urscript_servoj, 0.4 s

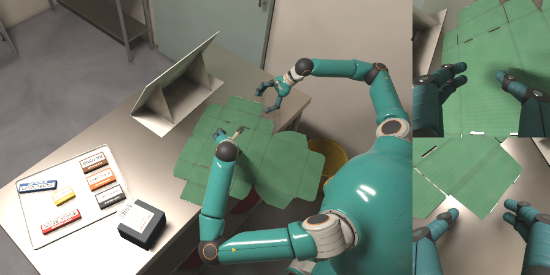R joints 85 78 -45 107 86 -63 73, 598 -199 33, 41 40 -82, 87 -45 22, 70, tips 0 -45 146, 12 43 146, -12 43 146. L joints 74 59 -21 118 75 -74 62, 554 93 78, 43 -59 -68, -89 -15 -43, 44, tips 0 31 146, 12 -30 147, -12 -30 147. Torso joints 362. Base. Camera 63 755 1158, 41 -45 -79, -74 -67 0
servoj([1.4800, 1.3585, -0.7804, 1.8692, 1.5076, -1.1067, 1.2806]) # right
rq_move(113) # right
set_thumb([0.000, -0.045, 0.146]) # right
set_index([0.012, 0.043, 0.146]) # right
set_middle([-0.012, 0.043, 0.146]) # right
servoj([1.2837, 1.0268, -0.3615, 2.0591, 1.3112, -1.2962, 1.0880]) # left
rq_move(166) # left
set_thumb([0.000, 0.031, 0.146]) # left
set_index([0.012, -0.030, 0.147]) # left
set_middle([-0.012, -0.030, 0.147]) # left
set_torso([0.362])
set_base([0.000, 0.000, 0.0000])

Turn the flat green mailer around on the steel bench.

servoj([1.4723, 1.3567, -0.7827, 1.8735, 1.4997, -1.0993, 1.2845]) # right
rq_move(112) # right
servoj([1.2933, 0.8875, -0.4851, 2.1077, 1.1640, -1.2228, 1.0553]) # left
rq_move(165) # left
